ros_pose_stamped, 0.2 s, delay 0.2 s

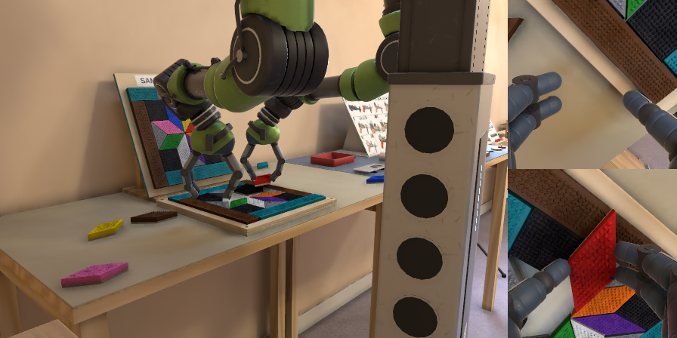R 364 -260 52, -1 -1 -100, -87 -48 2, 37, tips 0 -28 145, 12 26 147, -12 26 147. L 325 27 75, 12 -10 -99, -89 -45 -7, 52, tips 0 35 145, 12 -34 147, -12 -34 147. Base. Camera -226 751 303, 51 -84 -20, -85 -52 0
right_pose: {position: {x: 0.3642, y: -0.2599, z: 0.0524}, orientation: {x: 0.862, y: -0.508, z: -0.002, w: 0.008}}
right_gripper: {position: 0.0366}
right_thumb: {thumb_x: 0.0000, thumb_y: -0.0276, thumb_z: 0.1450}
right_index: {index_x: 0.0115, index_y: 0.0264, index_z: 0.1467}
right_middle: {middle_x: -0.0115, middle_y: 0.0259, middle_z: 0.1466}
left_pose: {position: {x: 0.3249, y: 0.0273, z: 0.0751}, orientation: {x: 0.847, y: -0.526, z: 0.078, w: 0.008}}
left_gripper: {position: 0.0522}
left_thumb: {thumb_x: 0.0000, thumb_y: 0.0352, thumb_z: 0.1453}
left_index: {index_x: 0.0115, index_y: -0.0342, index_z: 0.1466}
left_middle: {middle_x: -0.0115, middle_y: -0.0340, middle_z: 0.1465}
base: {forward: 0.0000, left: 0.0000, turn_left: 0.000}

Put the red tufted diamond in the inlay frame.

right_pose: {position: {x: 0.3668, y: -0.2149, z: 0.0467}, orientation: {x: 0.874, y: -0.486, z: -0.002, w: 0.002}}
right_gripper: {position: 0.0219}
right_thumb: {thumb_x: 0.0000, thumb_y: -0.0180, thumb_z: 0.1430}
right_index: {index_x: 0.0115, index_y: 0.0176, index_z: 0.1447}
right_middle: {middle_x: -0.0115, middle_y: 0.0171, middle_z: 0.1442}
left_pose: {position: {x: 0.3302, y: 0.1453, z: 0.0667}, orientation: {x: 0.982, y: -0.186, z: 0.019, w: -0.002}}
left_gripper: {position: 0.0518}
left_thumb: {thumb_x: 0.0000, thumb_y: 0.0354, thumb_z: 0.1452}
left_index: {index_x: 0.0115, index_y: -0.0343, index_z: 0.1465}
base: {forward: 0.0001, left: -0.0001, turn_left: 0.000}
